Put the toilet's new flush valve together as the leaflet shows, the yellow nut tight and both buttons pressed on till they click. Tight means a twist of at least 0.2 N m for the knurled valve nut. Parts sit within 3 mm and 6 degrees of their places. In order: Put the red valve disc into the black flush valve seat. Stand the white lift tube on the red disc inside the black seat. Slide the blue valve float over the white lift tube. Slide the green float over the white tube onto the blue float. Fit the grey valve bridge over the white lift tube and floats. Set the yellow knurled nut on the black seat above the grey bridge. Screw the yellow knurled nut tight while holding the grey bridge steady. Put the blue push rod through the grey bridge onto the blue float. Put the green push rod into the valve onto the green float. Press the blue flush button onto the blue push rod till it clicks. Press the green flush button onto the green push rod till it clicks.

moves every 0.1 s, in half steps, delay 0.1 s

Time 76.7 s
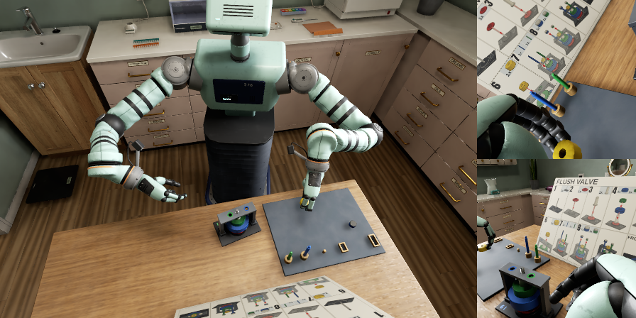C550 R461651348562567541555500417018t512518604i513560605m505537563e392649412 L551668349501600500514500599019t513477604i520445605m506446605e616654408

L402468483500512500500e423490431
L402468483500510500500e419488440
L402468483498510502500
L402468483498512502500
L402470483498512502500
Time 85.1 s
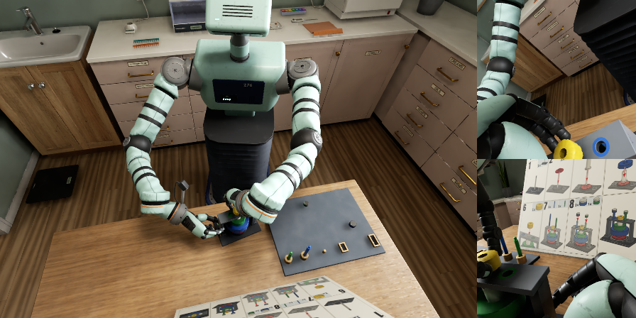C550 R489678334575557532540500408004t515527604i513551605m505538553e412666405 L502664339501600500580499440023t511479604i521442606m506443605e561642380

L502496500500392502500t501504500
L500498500500392502500i499497500m500497500e562544519
L500498502500392502500i499499500
Rt500532483 L500498502500392502500e540514512
L500498502500394502500
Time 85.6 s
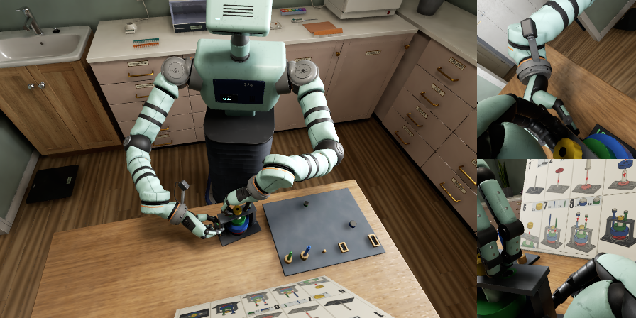C550 R489678334575557532540500408004t515527604i513551605m505538553e412666405 L502663339501600500596499529032t512483604i520438606m506438605e576651384

L500496500498394502500t501499500i500502500m500501500e503486495
L498496500500394500500t501495500i500506500m500505500
L498498502500394500500
L500498500498424500500t500496500i500506500m500505500
L500496500500466500500t500496500i500506500m500505500
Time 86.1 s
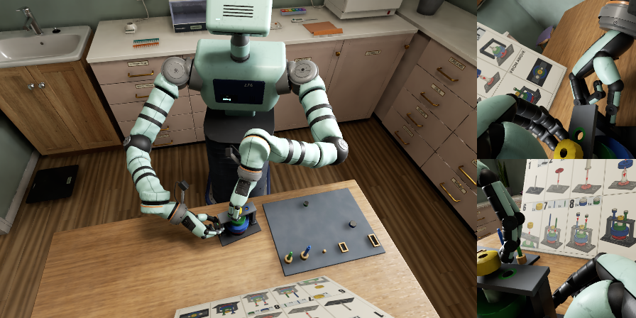C550 R489678334575557532540500408004t514527604i513551605m505538553e412666405 L502663339500600500518500598024t513479604i520443606m506443605e574644381

Lt500501500i500506500m500505500
R500508502 L500498502500504500500i500501500m500505500
L498500502500538500500t501498500i500503499m500501500
L498500502502578500500t501492499i499505499m500502499
L500498502500600500500t501488498i499508498m500504498e526540517
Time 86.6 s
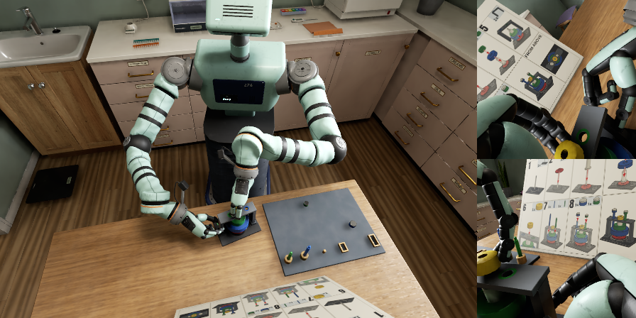C550 R489678334575557532540500408004t514527604i513551605m505538553e412666405 L502663339500600500522500598022t512480605i520445606m506447606e575645382

L500498502500606500500t501487496i498510497m500506497
L500500502500608500500t501488497
L500498500500608502500e479510499
L500498500500606502500
L500498502500606502500t500489497
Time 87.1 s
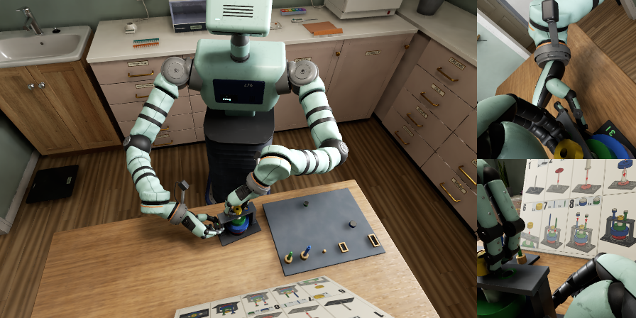C550 R489678334575557532539500408004t514527604i513551605m505538553e412666405 L502664339501600500597499525019t513477604i520445606m506447605e575650383

L500498502500606502500
L500498502500606500500
L502498502500606500500
L502498502500604500500t501490497i499509497
L502498502498574498500t501496499i499504499m500503499
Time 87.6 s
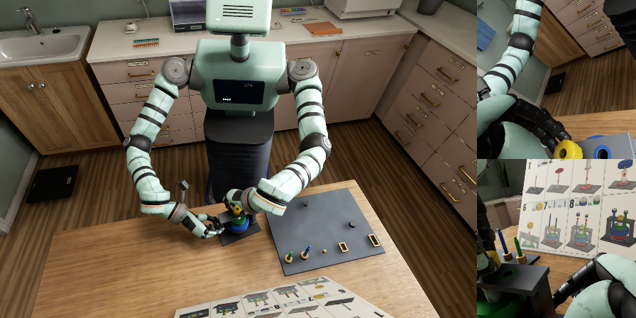C550 R489678334575557532540500408004t514527604i513551605m505538553e412666405 L502664339499600501578501437019t512477604i520446606m506446605e558639379

L502496502498532498500t500501500i500499500m500499500
L504496501500482498500
L504498501500434498500t499502500i500499500m500498500
L504498501500408498500t500502500i500498500m500498500e595578503
L504498501500398500500t500504500i499496500m500497500
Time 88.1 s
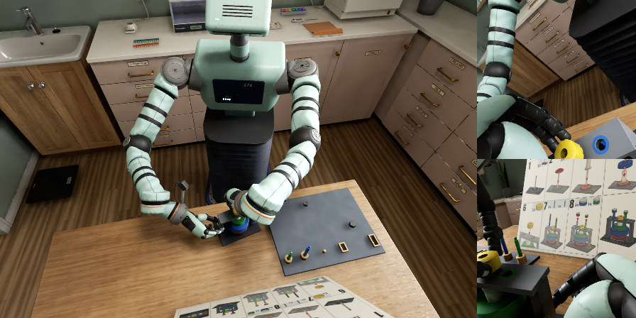C550 R489678334575557532540500408004t514527604i513551605m505538553e412666405 L502663339501600500576499436023t512479604i521443606m506444605e559640380

L502498500500392502500t500505500i499493499m500494499
L500500500500390502500t500503500i500496499m500495500
L502498500500390502500t501501500e560532519
L502498502498392502500
L500498502498392502500
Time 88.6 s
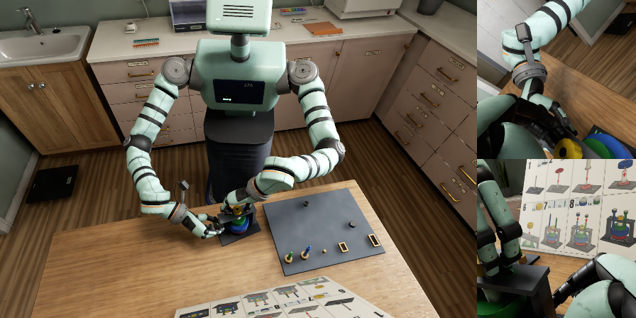C550 R489678334575557532540500408004t514527604i513551605m505538553e412666405 L502664339502600501597498523033t512483604i520438605m506438605e576650383

L498498502498394502500e508488498
Rt499532483 L498498500500394502500t500495500i500505500m500505500
L498498500500394502500
L498496500498414500500t500495500m500505500
L500496502500452500500t500496500i500505500m500505500
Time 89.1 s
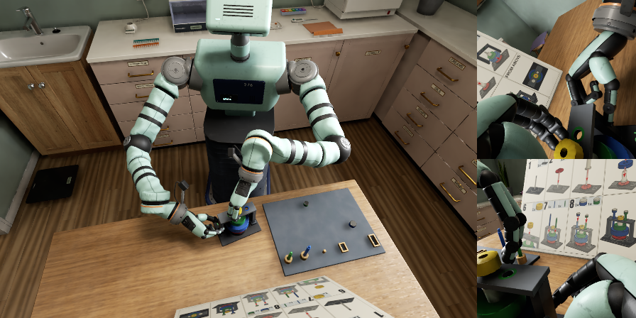C550 R489678334575557532540500408004t514527604i513551605m505538553e412666405 L502664339500600501530499595026t513480604i520441605m506441605e577644382

Lt501501500i500505500m500505500
L500498500500502500500m500505500
Li499500500m500506500
Lt500495499i499501499m500501499
L498498502t501490498i499504499m499503498
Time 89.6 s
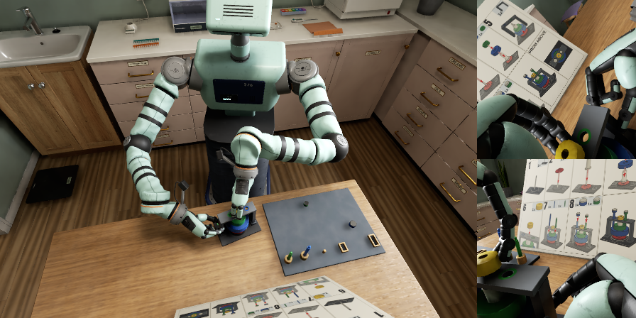C550 R489678334575557532540500408004t514527604i513551605m505538553e412666405 L502663339499600500511500599022t513481604i520445605m506448606e574641381

Lt501487497i499506498m499504497
Lt501491498i499505499
L500498500500522500500
L498498500502564500500m500504499
L500498502500594500500
L500498502498606500500e520540516
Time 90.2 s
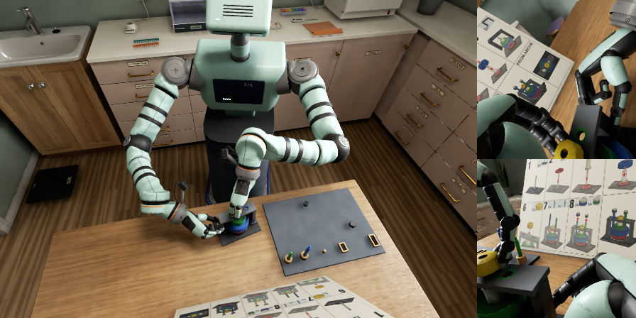C550 R489678334575557532540500408004t514527604i513551605m505538553e412666405 L502664339500600501533499594019t512478604i520445605m505448605e577644382

L500498500500606500500t501491498i500507498m500505498
L500498500500606500500t501490498
L498498502500606502500t500489498i499508498m500506498e465502491
L500498502500606500500
L500498502500606500500
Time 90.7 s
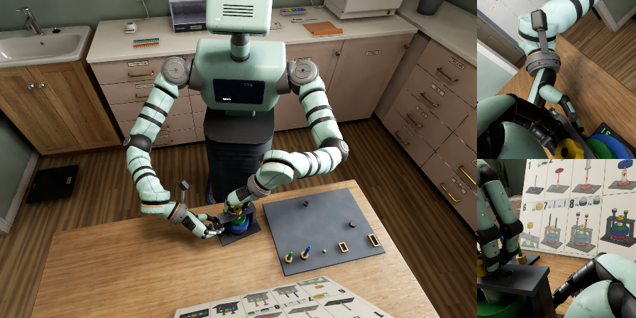C550 R489678334575557532539500408004t514527604i513551605m505538553e412666405 L502664339500600501599500511018t512477604i520445605m505447605e573648382

L500498502500606500500m500506497
L500498502500606500500
L502498502498606500500
L503498503498586500500t501495499i499505499m500504499
L501498504498544498500t500499500i500501500m500501500
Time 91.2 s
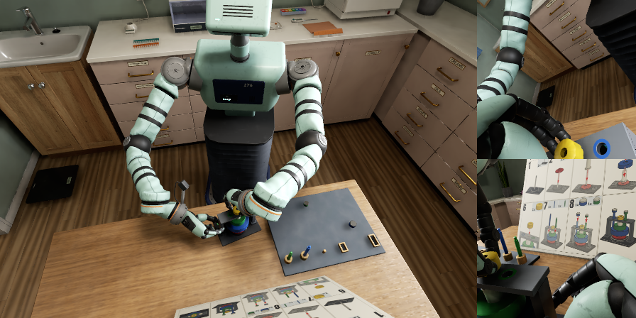C550 R489678334575557532540500408004t514527604i513551605m505538553e412666405 L501664339499600501568501426018t512477604i520445606m505447605e553635379

L501498504499496496500t500501500i500499500m500499500
L503500503502446498500t500501500i500498500m500498500
L504500501500412500500t500501500i500497500m500497500
L504498501500398500500t501501500i500496500m500496500e596574509
L502498502500394500500t501505500i500495500m500493500
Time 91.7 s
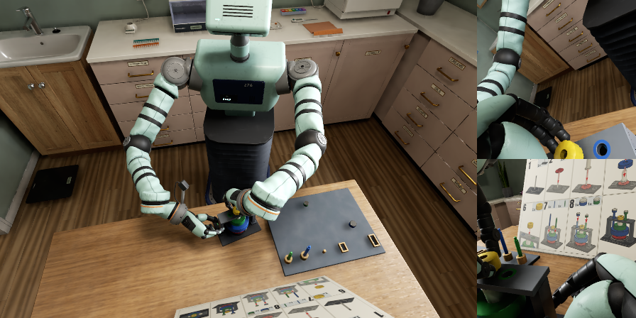C550 R489678334575557533540500408004t513527604i513551605m505538553e412666405 L501664340501600500580500440023t511480605i520443606m505445606e559638379

L502498500500392502500
L502498500500392502500t501502500
L500498500498392502500e547516516
L500498500498394502500
L500498502500394502500
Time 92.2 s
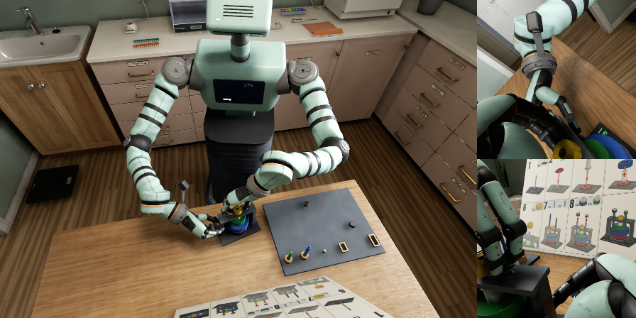C550 R489678334575557532540500408004t513527604i513551605m505538553e412666405 L502664340501600500588499547033t513483605i520438606m505438606e580648384

L498498502500394502500t500494500i500505500m500505500e492478492
L498498500500394500500t500493500i500506500
L498496500500408500500i500507500m500506500
L500496500498446500500t500494500i500507500m500506500
L500498500500480500500t500500499m500506500
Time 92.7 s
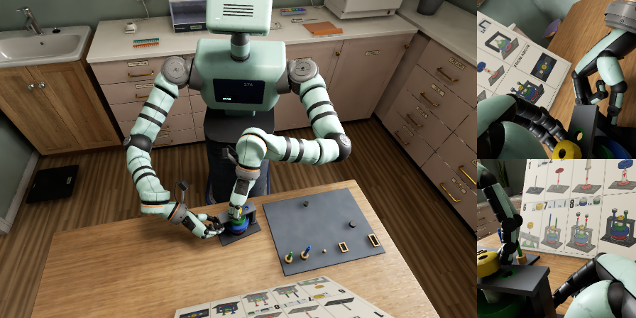C550 R489678334575557533540500408004t513527604i513551605m505538553e412666405 L502664340500600501520500598023t512478605i520443606m505443606e576641381

L500498500500498500500t501498499i500503499m500501499
L500498502500518500500t502492498i499504498m500502498
L500498502502558500500t502487497i499506498m500504498
L500498502502592500500t502485496i499508498m500506498
L500498500500602500500i499508498
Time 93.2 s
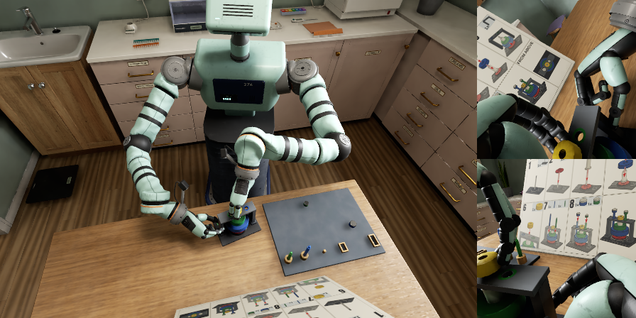C550 R489678334575557533540500408004t513527604i513551605m505538553e412666405 L502664340500600501532499595019t512477604i520445606m505445605e578642382

L500498500498604500500e504534509
L500498500498606500500
L500498500500606500500
L498498500500606500500
L498498500500604500500
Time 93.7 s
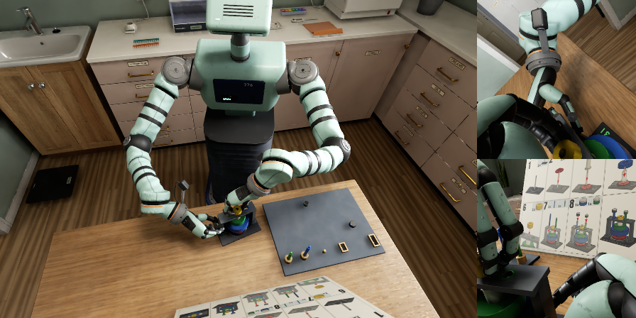C550 R489678334575557532539500408004t513527604i513551605m505538553e412666405 L502664340500600500597499524018t513476604i521445606m505446605e578648383

L498498502500604500500
L498498502500606500500
L498498502500606500500
L500498502498592498500t500491498i499505499m500504499
L500496502498554498500t500498500i500501500m500501500
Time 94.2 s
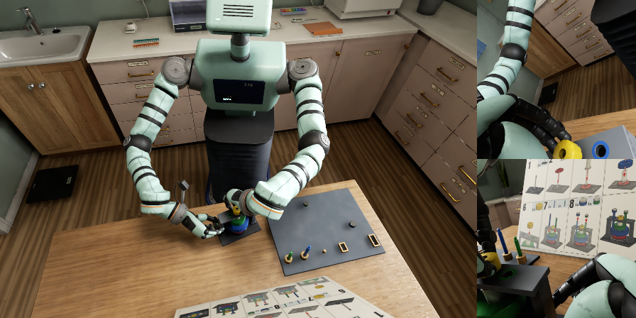C550 R489678334575557533540500408004t513527604i513551605m505538553e412666405 L501664340499600501565502424018t513477604i521446606m505446605e550632380

L501496504497508497500t500501500i500499500m500499500
L503498503499456496500t499501500i500499500m500498500
L504500501500418498500t499501500i500498500m500497500e592566498
L504500499500400498500t500501500i500497500m500496500
L502498502500394500500t501505500i500493500m500494500
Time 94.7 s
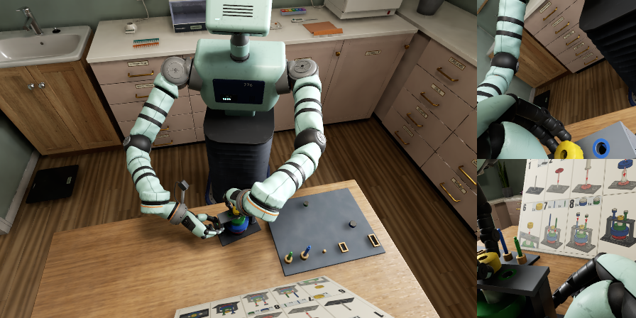C550 R489678334575557533540500408004t513527604i513551605m505538553e412666405 L501664340500600500577500437023t512480605i521444606m505444605e558638379

L502498502500392500500t501504500
L502498500500392500500t500502500i499497500e566532518
L502500500500394502500
L500500500498394502500
L500498500500394500500e516486500
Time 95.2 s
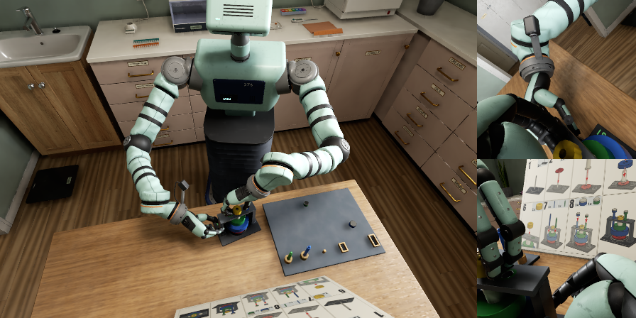C550 R489678334575557533540500408004t513527604i513551605m505538553e412666405 L502664340501600501590499543032t513483605i520438606m505438605e581647384

L500498502500396500500t500495500i500506500m500503500
L500498500500396500500t500493500i500508500m500505500
L500498500500400500500t500493500i500508500m500505500
L500496500498436500500t500494500i500508499m500505500
L500496500500476500500t500500499i500502499m500505500
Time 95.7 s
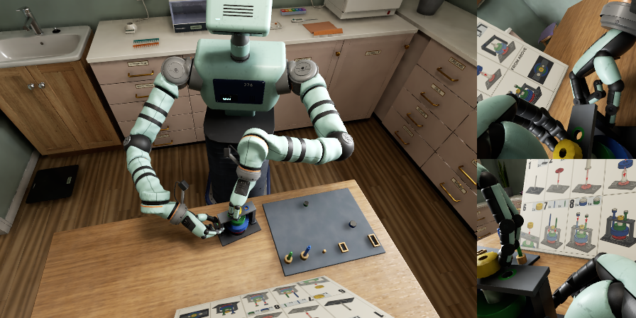C550 R489678334575557533540500408004t513527604i513551605m505538553e412666405 L502664340500600500517500599022t512478605i520444606m505443605e576638381

Lm500505500
L500498500500504498500t502494499i499505499m500501499
Lt502489498i499507498m500502498
L500498502t502486497i499508498m500503498
R500508502 Lt502487497
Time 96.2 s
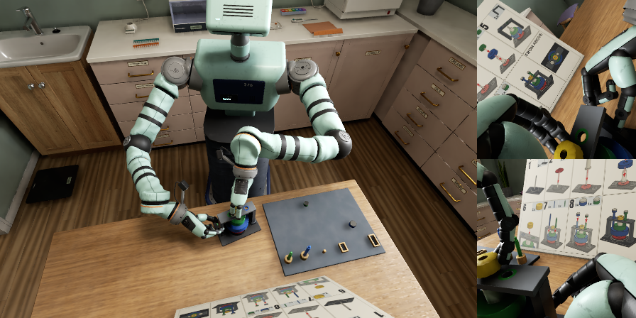C550 R489678334575557533540500408004t513527604i513551605m505538553e412666405 L502664340500600500514500599019t511478605i521446606m505446605e576638381

hold
L500498500500508500500
L500498500500544502500
L498498502502584502500
L500498502500602500500e526544515
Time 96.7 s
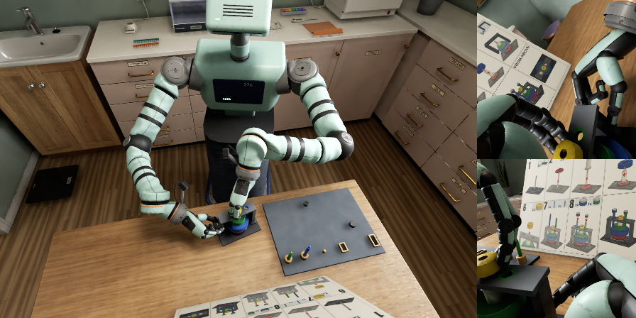C550 R489678334575557533540500408004t513527604i513551605m505538553e412666405 L502664340500600501537499593019t511477605i521446606m505446605e578640381

L500498500498606500500t503487497i498509498m500505499
L500498500498606500500t503486496i498510497m500505498
L500498500500606500500t503485496
L498500500500604500500t502485496i498511497m500505498e450500489
L498498502500604500500
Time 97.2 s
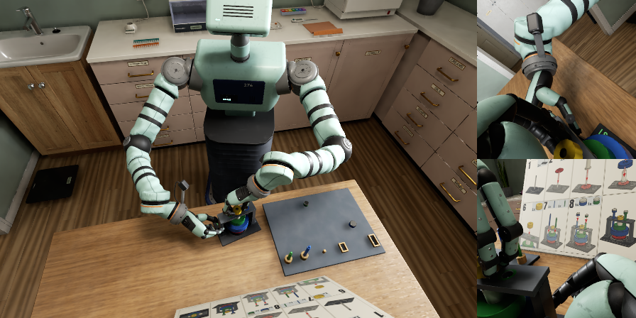C550 R489678334575557532539500408004t513527604i513551605m505538553e412666405 L502664340500600500600500508018t512477605i521445606m505446605e576646382

L500498502500606500500
L500498502498606500500
L500498502498604500500
L500498502500596500500t502489498i499508498m500504499
L501498504500562498500t501496499i500503499m500501499
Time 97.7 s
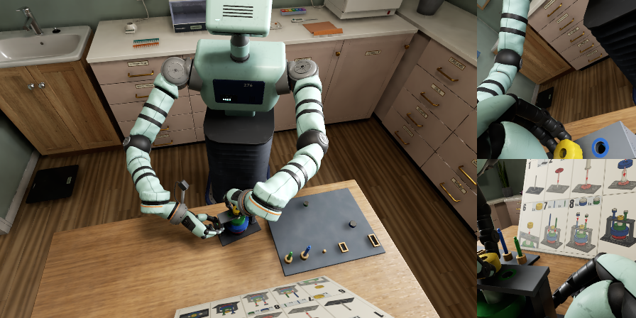C550 R489678334575557533540500408004t513527604i513551605m505538553e412666405 L501664340499600501567501426018t511476605i520445606m505446605e557636379

L501498504497518497500t500501500i500499500m500499500
L502498502499466496500i500498500m500498500
L504498501500422498500t500501500i499498500m500498500
L504500501500402500500t500501500i500497500m500497500
L504498501500394502500t501505499i500493499m500494500e595560513
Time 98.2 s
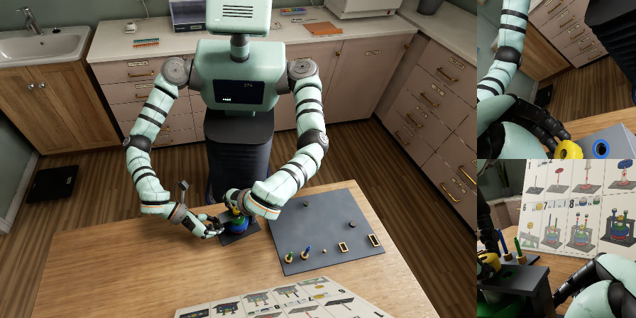C550 R489678334575557533540500408004t513527604i513551605m505538553e412666405 L501664340501600500586499450024t511479605i520443606m505443605e564639380

L502498500500392502500i500494499m500494500
L500498500500392502500m500496500
L500498500500392502500t501501500i500499500e557516516
L500498502498392502500
L500498502498394500500i500501500
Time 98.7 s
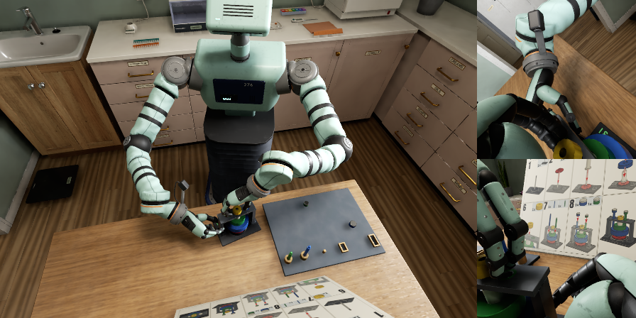C550 R489678334575557533540500408004t513527604i513551605m505538553e412666405 L502664340501600500587499549033t512483604i520437605m505438605e582645384

L498498502500394500500t501498500i500502500m501501500e496476493
L498498500500394502500t500495500i500505500m501505500
L498498500500398502500i500505500
L500496500498428500500t500496500i500505500m500505500
L500496500498468498500t500496500i500506500m500505500
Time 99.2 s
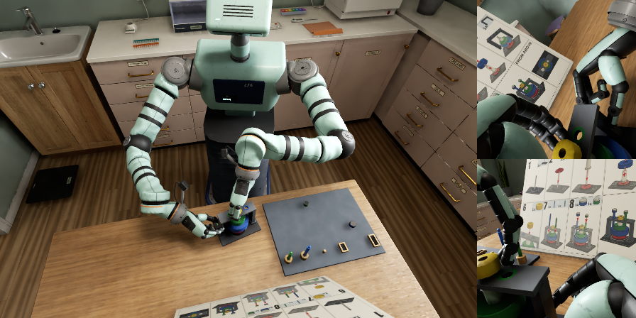C550 R489678334575557533540500408004t513527604i513551605m505538553e412666405 L502664340499600500518500598025t513479604i520442605m506442605e578638381

Lt500501500i500506500m500505500
L500498500502506500500i499501500m500505500
L500500502502542500500t501498500i499502500m500501500
L500500502500582500500t501492499i499504499m500501499
L500498502500600500500t501488498i499507498m499504498
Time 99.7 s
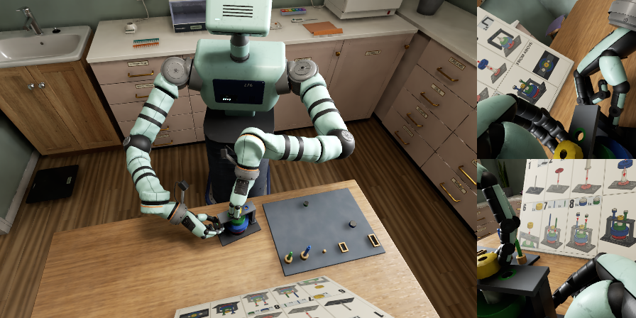C550 R489678334575557533540500408004t513527604i513551605m505538553e412666405 L502664340500600500542500591021t513478604i520445606m506446605e580640382

L500498500500606502500t501488497i499508498m499506498
L500498500500606502500m500506498e497532507
L500498500500606502500
L500500500500606500500i499508497
L500498502498606500500t500490497
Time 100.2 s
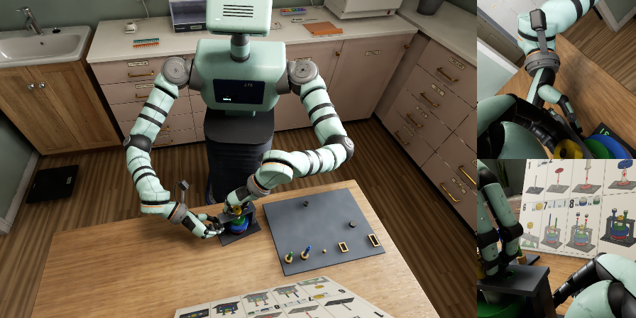C550 R489678334575557532539500408004t513527604i513551605m505538553e412666405 L502664340500600500599500512019t513477604i520445606m505446605e578645382

L500498502500606500500
L500498502500604500500
L500498502500604500500
L500498502500602500500t501491498i499506499m500505498
L500498502498570500500t500496499i499502499m500502499
